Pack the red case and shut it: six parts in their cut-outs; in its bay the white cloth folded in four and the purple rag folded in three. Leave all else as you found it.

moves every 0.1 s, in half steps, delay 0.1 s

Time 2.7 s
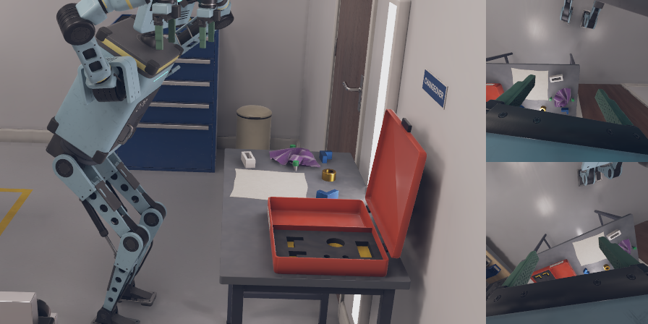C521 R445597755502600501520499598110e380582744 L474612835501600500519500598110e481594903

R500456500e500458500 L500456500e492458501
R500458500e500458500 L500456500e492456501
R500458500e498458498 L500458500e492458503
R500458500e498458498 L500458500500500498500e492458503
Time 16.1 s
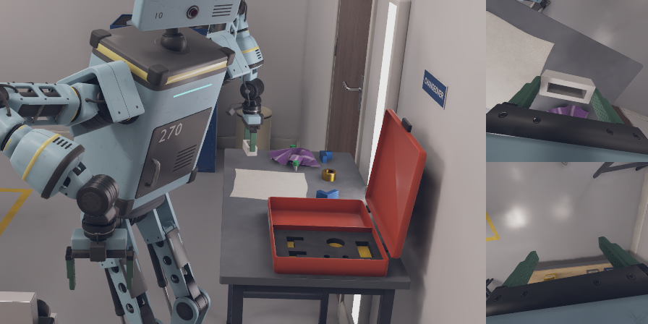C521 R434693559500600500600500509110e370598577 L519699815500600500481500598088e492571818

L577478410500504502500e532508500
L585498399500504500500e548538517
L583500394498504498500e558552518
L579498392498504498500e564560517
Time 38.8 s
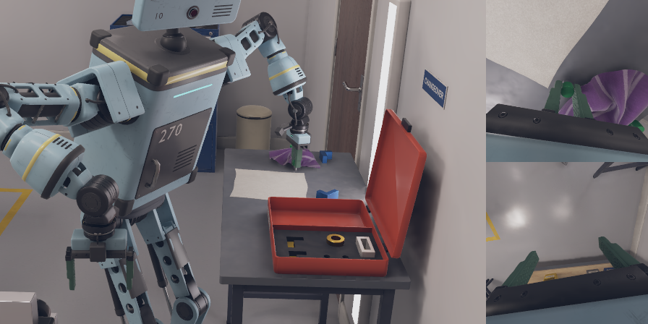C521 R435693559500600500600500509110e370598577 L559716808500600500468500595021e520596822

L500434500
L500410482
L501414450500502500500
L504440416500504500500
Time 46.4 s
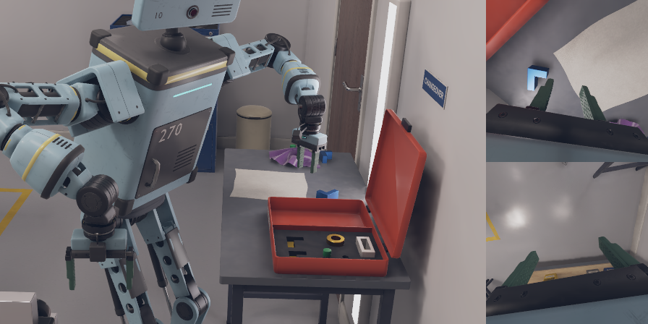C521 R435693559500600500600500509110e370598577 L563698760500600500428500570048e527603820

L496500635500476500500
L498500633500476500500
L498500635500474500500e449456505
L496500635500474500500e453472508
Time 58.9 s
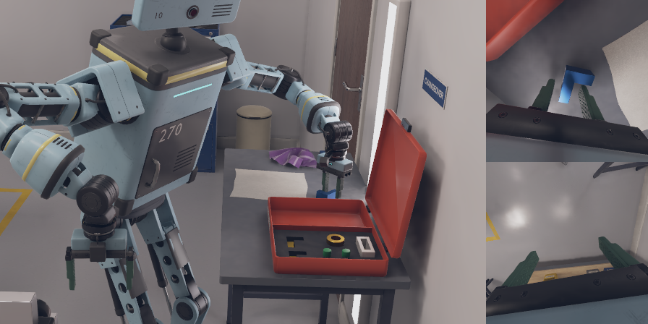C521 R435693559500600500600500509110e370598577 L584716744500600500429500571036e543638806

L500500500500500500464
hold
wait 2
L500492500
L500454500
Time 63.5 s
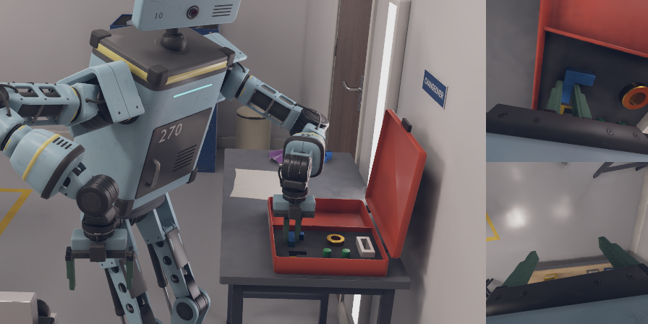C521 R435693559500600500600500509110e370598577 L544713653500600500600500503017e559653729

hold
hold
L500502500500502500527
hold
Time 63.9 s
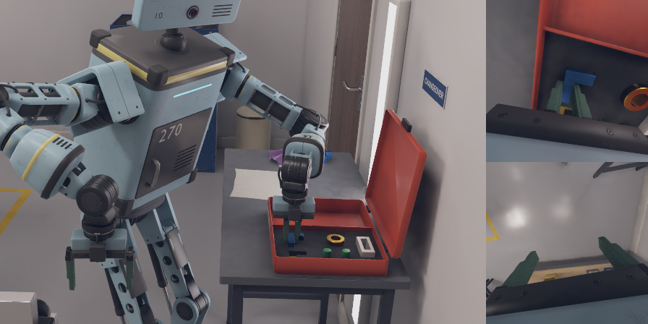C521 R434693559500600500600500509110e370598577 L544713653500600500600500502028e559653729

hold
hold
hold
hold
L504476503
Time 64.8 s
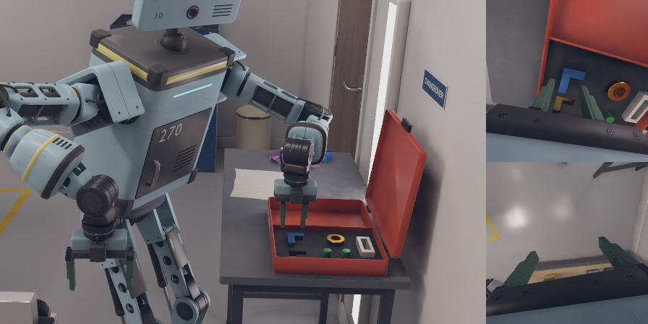C521 R434693559500600500600500509110e370598577 L545699660500600500599500513044e563648736

L529486615500440500500
L529498623502436500500e497504627
L529500625502434502500
L531502625500434502500
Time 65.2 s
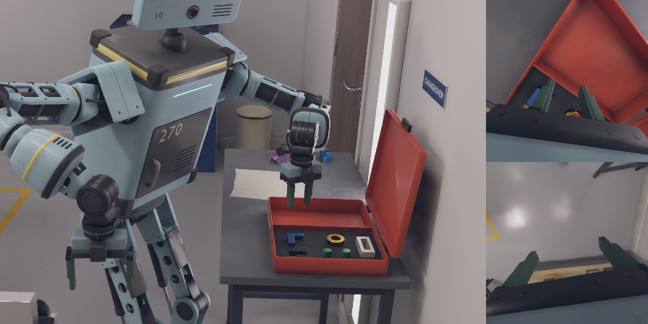C521 R435693559500600500600500509110e370598577 L553697690500600500578500562044e563647763

L531502625500436500500
L529500625502436500500
L529500625502436500500
L531500625500436500500
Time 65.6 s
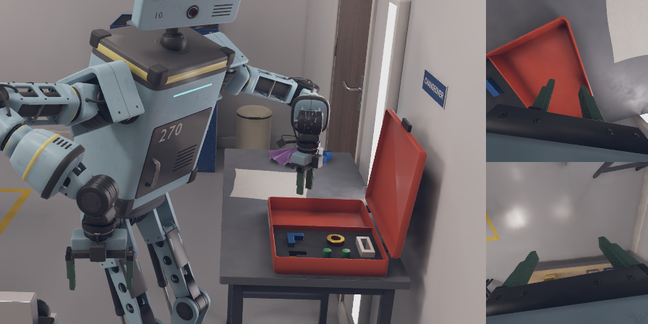C521 R435693559500600500600500509110e370598577 L558697714500600500545500589044e554639791

L531500625500436500500
L529500625500436500500
L531500623500434500500
L531500623502434500500
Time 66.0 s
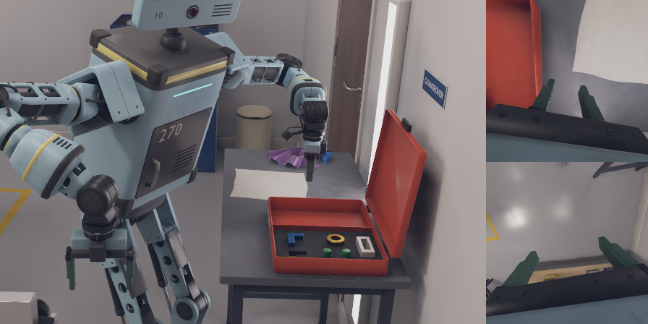C521 R435693559500600500600500509110e370598577 L565697741500600499497501600044e540623812

L531500625502436502500
L531500625500436500500
L531500625500436500500e444444529
L531500625500436500500e448458523
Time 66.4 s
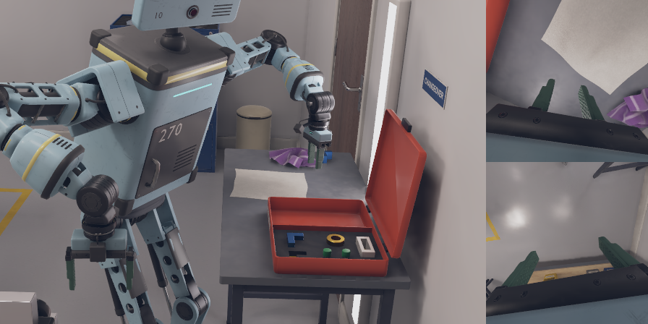C521 R434693559500600500600500509110e370598577 L572697769500600500451500587044e526608821

L531500623500436500500
L531498625500436500500
L531502625500436500500
L533500624500436500500
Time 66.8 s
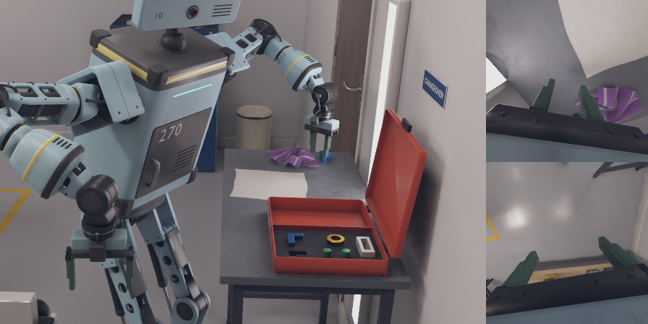C521 R435693559500600500600500509110e370598577 L579697797500600499415500553044e519601824

L531500625502436500500
L531502623502436500500e500510502
L531502623500436500500e508520501
L527516601500446500500e519526497
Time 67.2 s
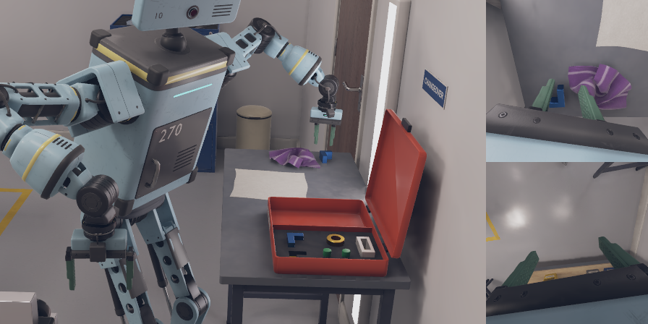C521 R435693559500600500600500509110e370598577 L585697824500600499400500507044e519603824

L517538567502466500500
L508542531502484500500
L503522510
hold
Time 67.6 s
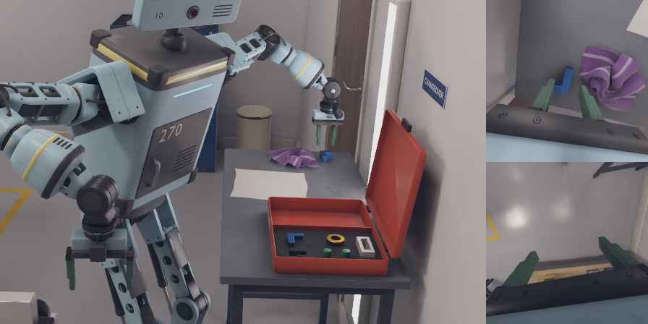C521 R435693559500600500600500509110e370598577 L588704833499600500400499490044e523608823

hold
hold
L498528502500498500500
L495556505
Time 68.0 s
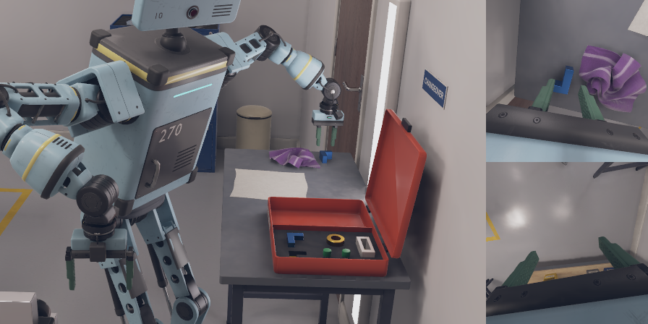C521 R434693559500600500600500509110e370598577 L587706833500600500401500490044e524608823

L497560504500498500500
L500544502
L500524500
hold
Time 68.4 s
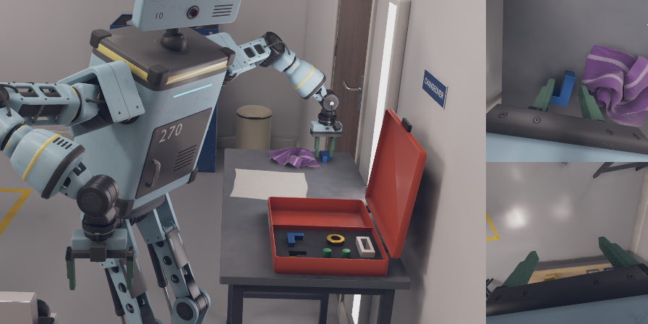C521 R435693559500600500600500509110e370598577 L587716834499600500401499489044e528613821

hold
hold
L500500500500500500460
L500500500500500500460
L500500500500500500461
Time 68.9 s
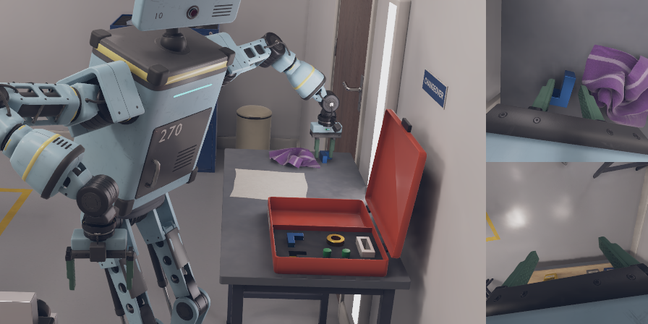C521 R435693559500600500600500509110e370598577 L587716834500600500401500489025e528613821

hold
hold
hold
L498476498
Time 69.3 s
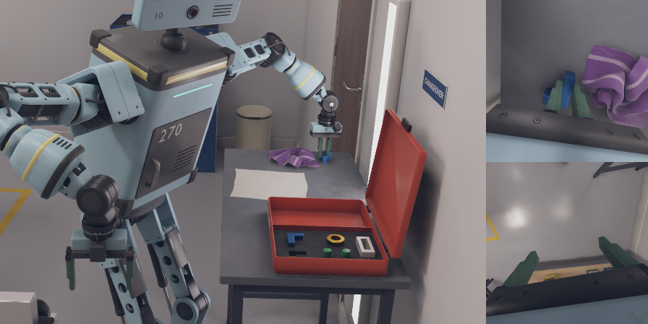C521 R435693559500600500600500509110e370598577 L587716834500600500401500489017e528613821

L498432498
L495406479
L486414444e458452514
L478444408500502500500e464462509
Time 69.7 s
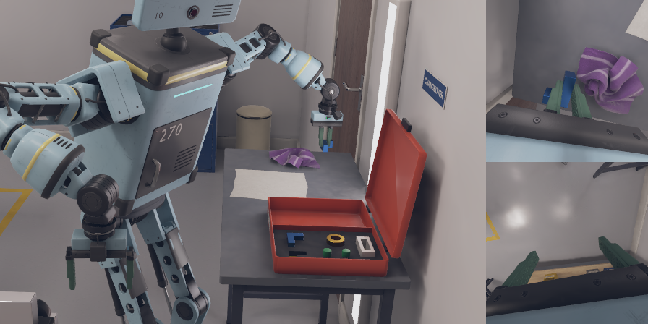C521 R434693559500600500600500509110e370598577 L585700828500600500401500489017e520604824

L476476384e481476503
L473494371
L474500369500502500500
L472500369
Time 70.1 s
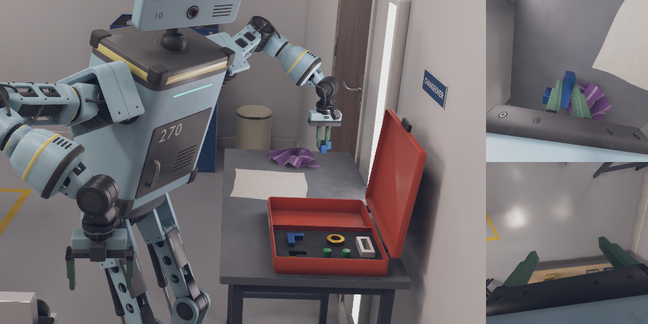C521 R435693559500600500600500509110e370598577 L580697801500600501400500490017e519600824

L472500369498502502500
L471500371
L471500371500502500500
L472500369
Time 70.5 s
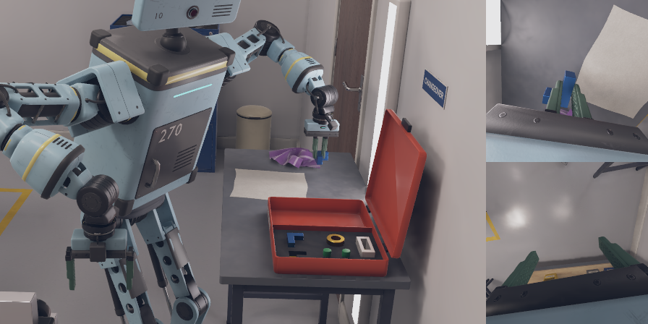C521 R435693559500600500600500509110e370598577 L574697773500600500400500492017e526605821

L472500369
L471500371500502502500
L473500371
L474500369e570588433
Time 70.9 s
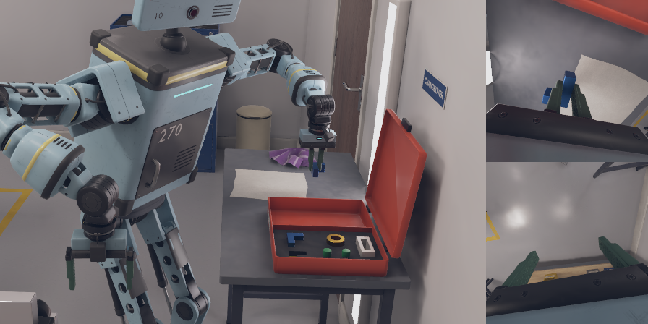C521 R435693559500600500600500509110e370598577 L568697744499600500400499493017e539622813

L472498369500502498500
L474498369
L471502371
L474500369498502500500
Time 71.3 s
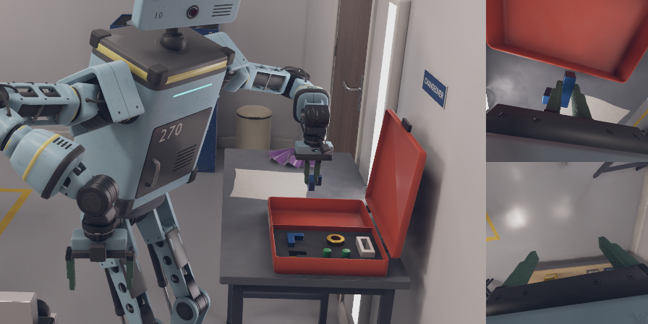C521 R435693559500600500600500509110e370598576 L562697716500600500400500494017e553640792

L472500369
L472498369500502500500
L472498369500502500500
L472500369
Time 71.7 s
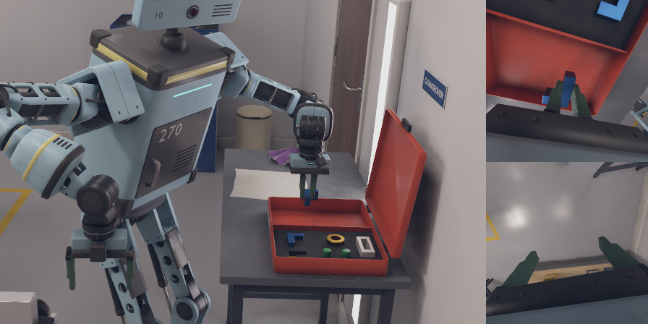C521 R435693559500600500600500509110e370598577 L556697687500600500400500495017e561651763

L472500369
L472498369500502500500
L472498369
L472500369498502500500
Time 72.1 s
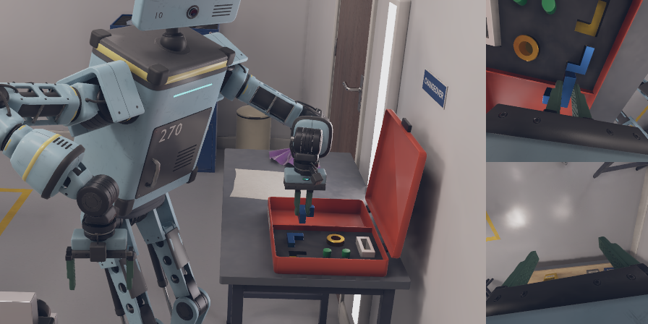C521 R435693559500600500600500509110e370598577 L549697655500600501400500496017e559654734

L472502369
L475514388498502500500
L483534421
L492536455
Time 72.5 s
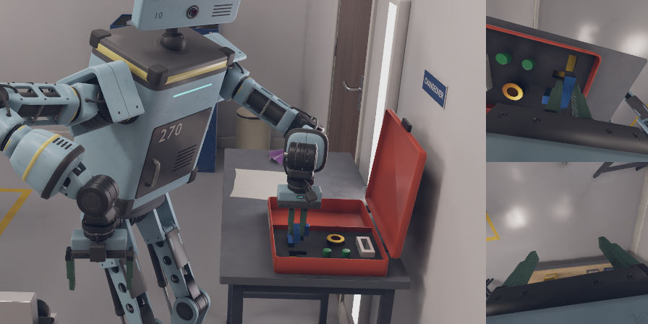C521 R434693559500600500600500509110e370598576 L544702633500600501400500497017e552652711

L498520484
hold
hold
hold
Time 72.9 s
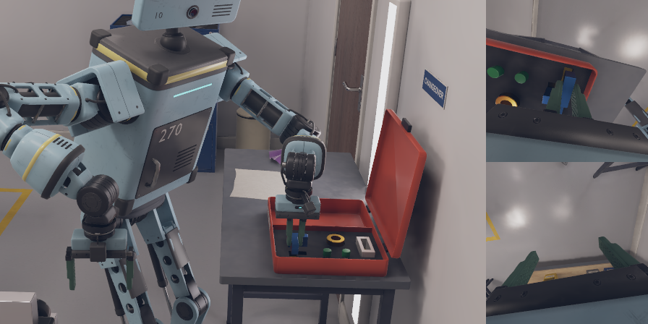C521 R435693559500600500600500509110e370598577 L544703632500600500400500497017e550653709

L502516498
L504530499500502500500
L502532502
L499524508
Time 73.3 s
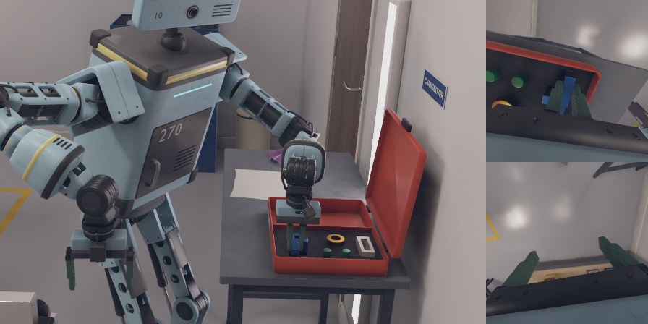C521 R435693559500600500600500509110e370598577 L545708632500600500400500498017e550655710

L499518508
L500510502
L500504500
hold
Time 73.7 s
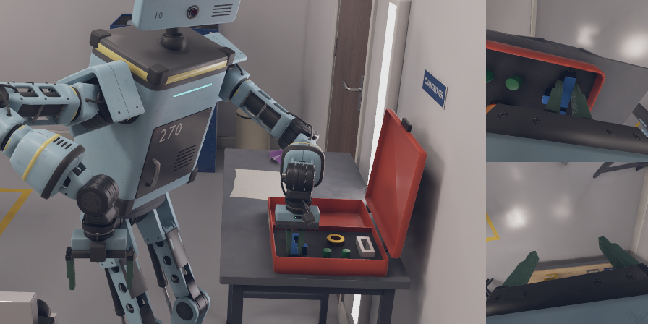C521 R435693559500600500600500509110e370598577 L544711633500600500400500498017e549656711

hold
hold
L502510500
L500518498
L500516498
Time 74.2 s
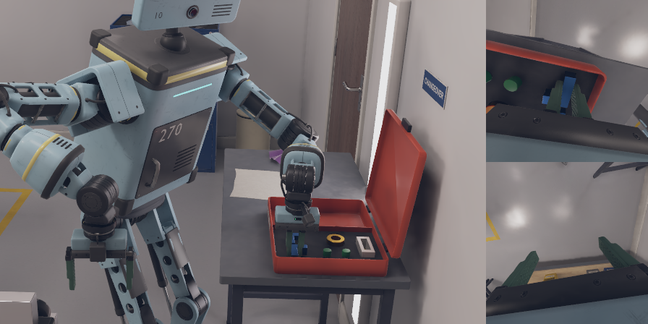C521 R434693559500600500600500509110e370598577 L544713633500600500400500498017e549657710

hold
hold
R541502540504510499460 L500502502500500500527
R580504580508522497460 L500496502
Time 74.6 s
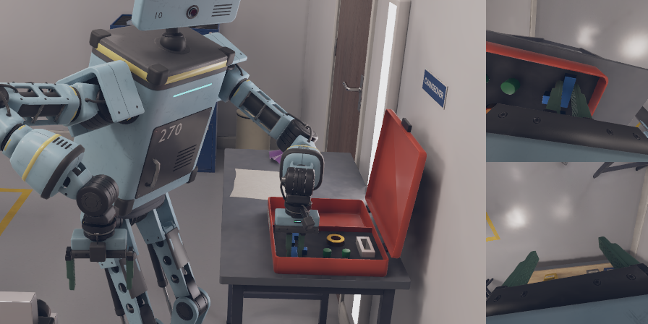C521 R438693562501600502600499506106e371601575 L544713633500600500400500498020e549657710

R596504596510524497460 L501464504
R596504596508524497460 L501430508500502500500
R596504596509526495473 L500426530494514501500
R596504596511526495500 L496444556489528505500
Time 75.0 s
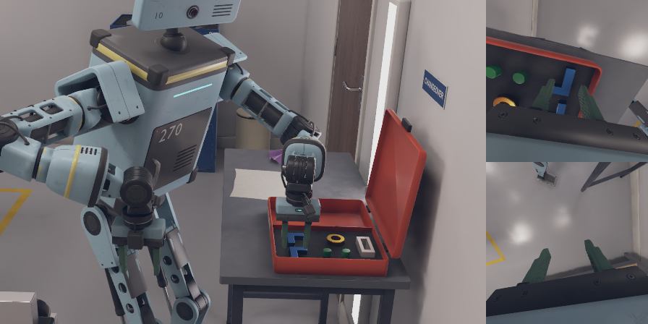C521 R458694583504600508599497488050e381624568 L544702636500600498400500502044e553653714

R596502596510526497500e589624486 L499466583485538506500
R596502596508526497500e604612494 L499482599481546507500
R596504596508524497500 L495492606479550509500
R594504596510524497500 L493492606479550509500
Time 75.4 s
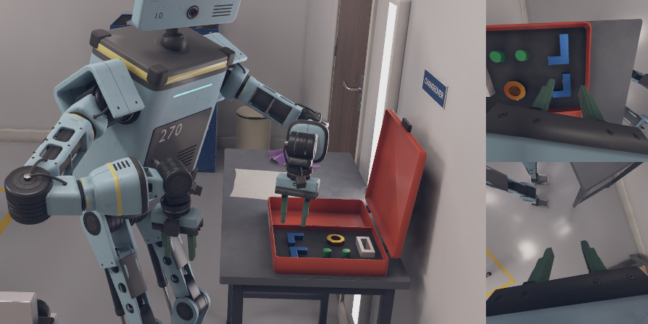C521 R479694603508599514595497469050e403649567 L544697656492599485406498534044e560654739

R594502594511526495500 L493492606481550507500
R596504594511526495500 L494494600483546508500
R596504596510524497500 L495496564489528507500
R594504596508524497500 L499498522495510503500
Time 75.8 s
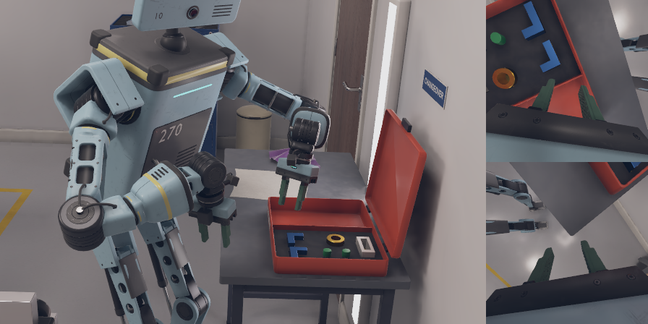C521 R499695624513597520588498452050e428665575 L543695675482596477421500561044e560652764

R594504592509526495500
R587502585509524495500
R553500556506514497500
R519500521
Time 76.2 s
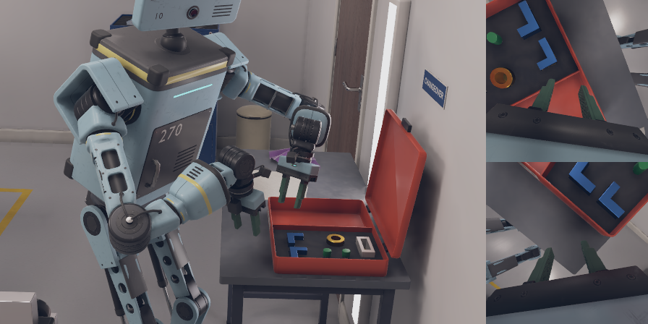C521 R516695641518596523579500439050e447671586 L543695675481595477421500562044e560652765

hold
R499500496
hold
hold
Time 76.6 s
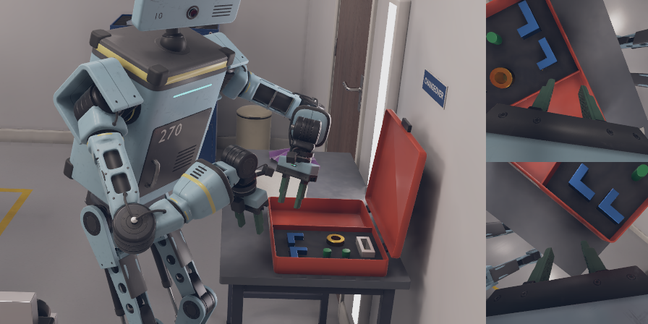C521 R516695641519595523579500438050e447671586 L543695675481595477421500562044e560652765

B500501502
B498505508
B496510516
B493515524
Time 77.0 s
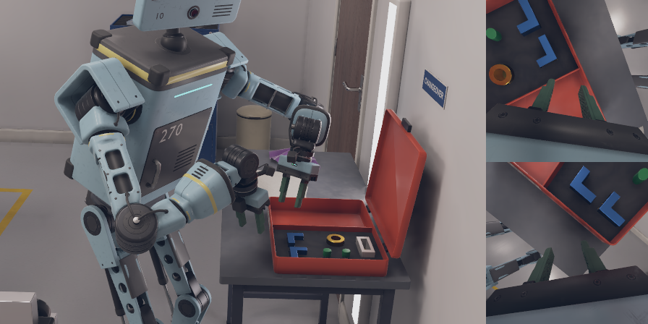C521 R518695645518595524580500440050e450671589 L544695679482596476420500560044e559652769

B491520531
B489525538
L500500502 B488528545
B486531550
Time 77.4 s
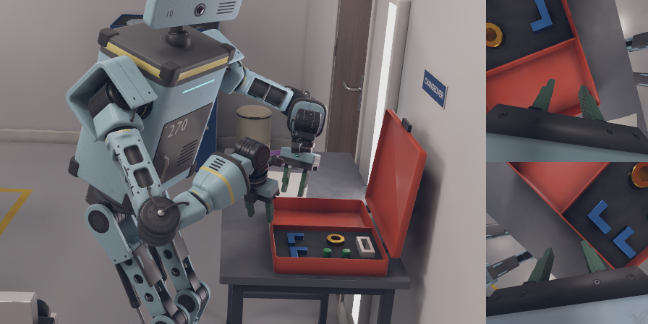C521 R525695665515595526586500450050e464671601 L547695702485595474414500550044e552652793

B485533553
B484535555
B484535557
B484535558
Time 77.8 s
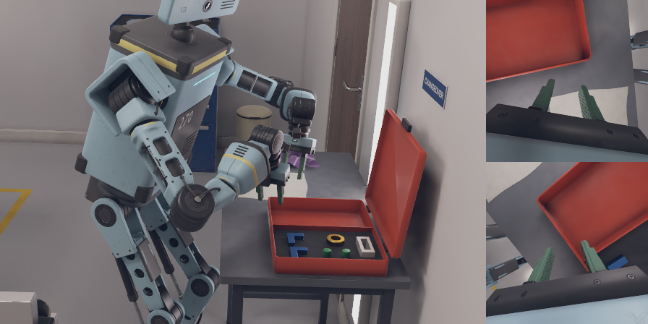C521 R532695696511595528594500465050e482671622 L547695736489595472406500535044e537652826

B484535556
B485534553
B486531550
B487528546
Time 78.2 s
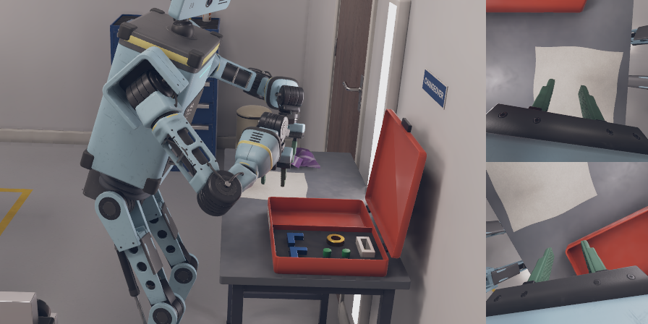C521 R534695726506595529598500481050e497671646 L542695769494595471402500519044e517652856

B489525540
B491521533
B493516525
B495511517
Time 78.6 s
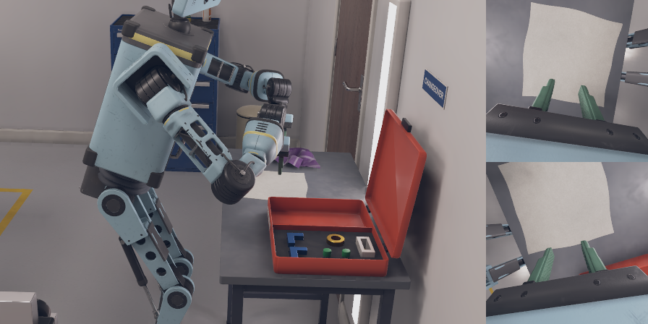C521 R532695746503596529600500491050e504671662 L536695789497595470400500509044e502652873

B498505509
hold
hold
hold
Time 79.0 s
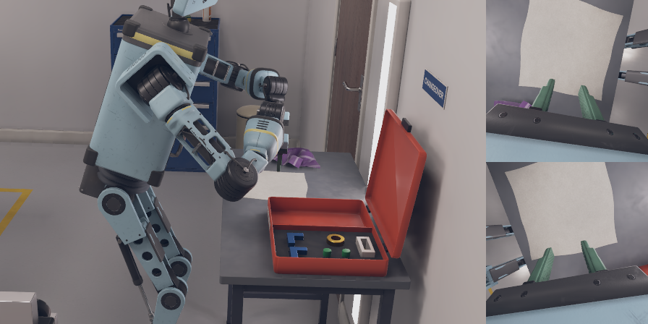C521 R532695748502595530600500493050e505671664 L535695791498595470400500507044e500652875

hold
hold
R506536499 L506536503500500500506
R512574498500498500500 L511574506500498500500
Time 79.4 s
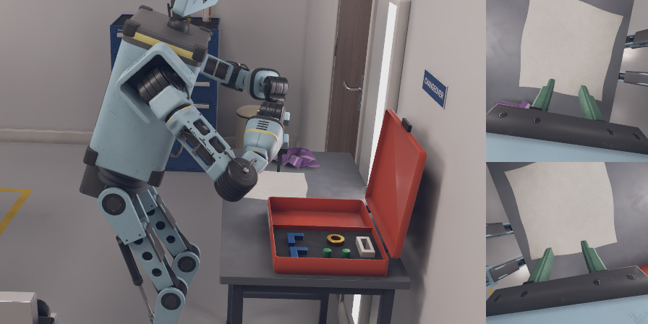C521 R532698748503595530600500492050e504672664 L535698792498595470400500507048e499653875

R512590498 L511590508
R512582498500498500500 L511582510500498498500
R506564497 L507562507
R502542498 L504542503
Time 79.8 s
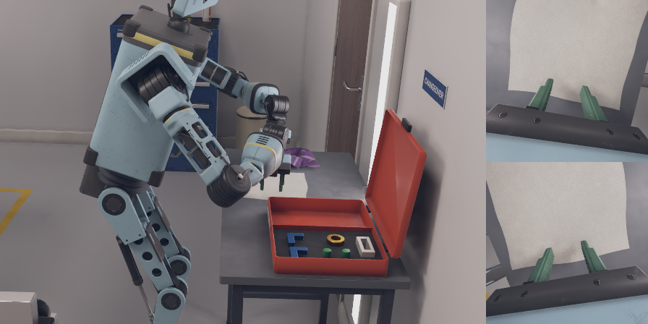C521 R535715748502595530600500494050e499676663 L537715793498596471400500506050e496659874

R500530500 L502530498
R500526500 L500528500
R498526498498500500500 L500518500
hold
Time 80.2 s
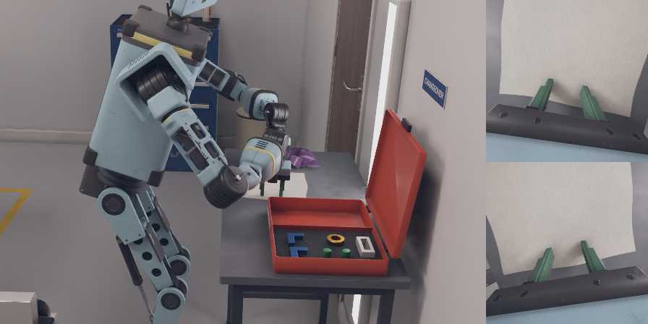C521 R535717748502595531600499494050e498676663 L537719793499595470400501506050e495661873

hold
R498516500498500500490 L500508500500500500490
R498506500498500500490 L502506502500500500490
R498504500498500500490 L502504502500500500490
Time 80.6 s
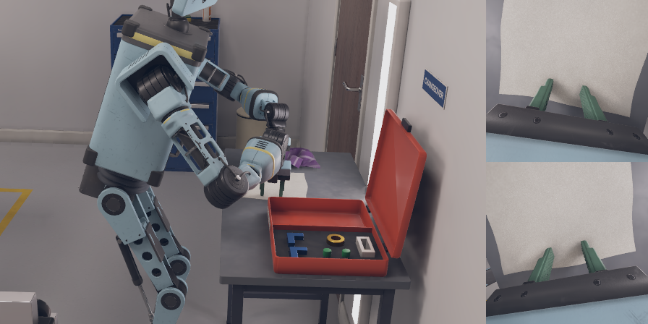C521 R535717748502595530600500494050e498677663 L538719793498595470400500506041e495661873

L500504502500500500490
L500504500500498500490
R502504500500500500490 L500504500500500500490
R502504498500500500490 L500504500502500500490
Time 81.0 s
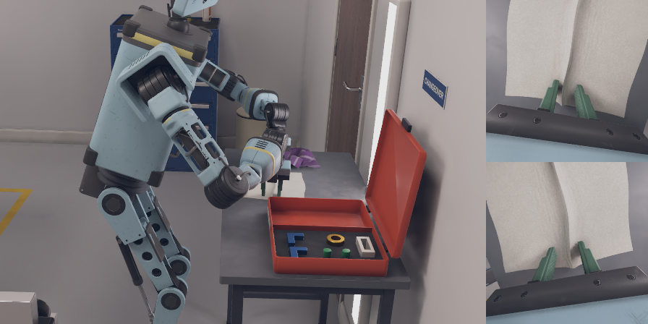C521 R535717748502595530600500494031e498677663 L538719793498595470400500506021e495661873

R500504498500500500490 L500504500502500500490
R500504500498500500490 L500504500500500500490
R500504500498500500490 L500504502500500500494
R500504500500500500490 L500504502500500500495
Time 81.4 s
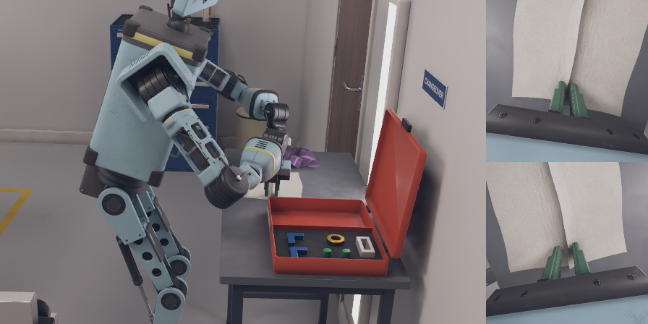C521 R535717748502596530600499494011e498677663 L538719793499595470400501506002e495661873

R500502498500500500494 L498504500500500500495
R500502498500500502494
R500500500 L498502500
hold
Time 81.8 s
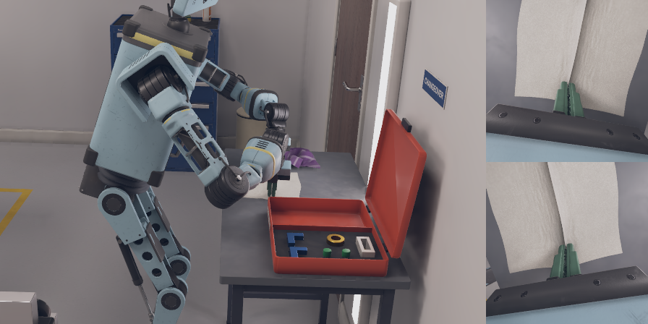C521 R535717748501595530600500494002e498677663 L538719793499595470400501506002e495661873

hold
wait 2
R514464500499500494500 L512466500501500496500
R530428500500498488500 L524430501499498490500
R546416504500492484500 L532416504500492486500
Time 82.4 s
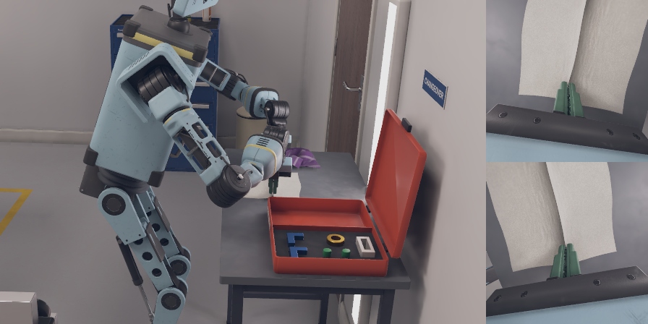C521 R538709748506595529600495495002e502674663 L540712793503595470400505505002e496658874

R557430508500484486500 L529428508500484486500
R575444514500474484500 L533442513500474484500
R586456520500466484500 L532456515500466484500
R593468525502460484500e541466536 L530468516502460484500
